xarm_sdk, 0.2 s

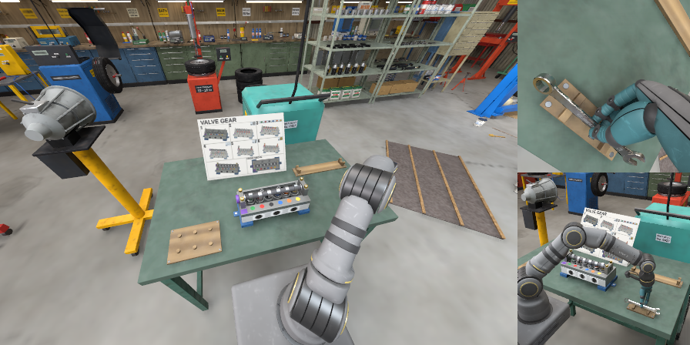R 329 -389 34, -53 -3 -85, 85 -10 -52, 0, tips 12 32 105, 19 44 105, 5 46 105. Base. Camera 19 138 652, 70 -18 -70, -24 -97 0
arm.set_servo_cartesian([329.3, -389.4, 33.9, -148.3, 4.6, 86.2])
arm.set_gripper_position(0)
arm.move_thumb(12.1, 32.5, 104.8)
arm.move_index(19.5, 43.8, 105.0)
arm.move_middle(5.0, 45.6, 105.3)
base.move(0.0, 0.0, 0.0)

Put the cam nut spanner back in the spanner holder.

arm.set_servo_cartesian([329.1, -388.7, 29.6, -148.3, 4.8, 86.2])
arm.move_thumb(12.6, 33.9, 104.3)
arm.move_index(19.5, 43.3, 104.5)
arm.move_middle(5.0, 45.1, 104.7)
base.move(0.0, 0.1, 0.0)
